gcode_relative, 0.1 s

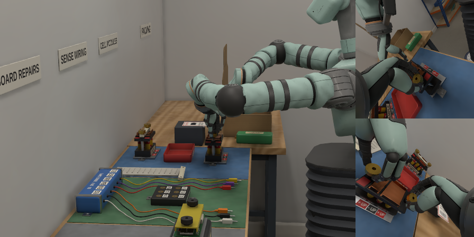R 543 -11 105, 0 0 -100, 99 12 0, 19, tips 13 23 104, 20 54 105, 5 55 104. L 517 90 106, 0 0 -100, -3 100 0, 19, tips 13 -25 104, 20 -56 105, 5 -56 104. Base. Camera -158 1972 588, 39 -90 -21, -92 -39 -2

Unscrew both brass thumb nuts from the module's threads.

T1 G91 G1 X-0.2 Y-1.2 Z0.3 A-0.1 B0.1 C11.9 S2.2
T1 M100 (thumb) -0.3 -1.4 0.3
T2 G91 G1 X-0.6 Y0.2 Z0.2 A0.1 B0.1 C11.9 S2.1
T2 M100 (thumb) -0.1 -2.3 -1.8
T2 M100 (index) -0.1 2.3 -1.1
T2 M100 (middle) 0.1 1.8 -0.9
